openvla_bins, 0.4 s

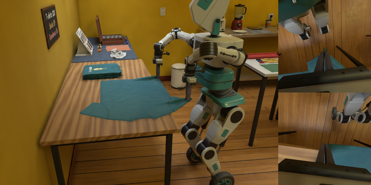R 158 -131 1991, 2 91 41, 14 40 -91, 4. L 329 39 1599, 2 91 41, 15 40 -91, 5. Base. Camera 734, -2 -91 -41

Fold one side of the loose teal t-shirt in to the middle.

128 128 128 128 128 128 1 128 128 128 128 128 128 13 94 128 128
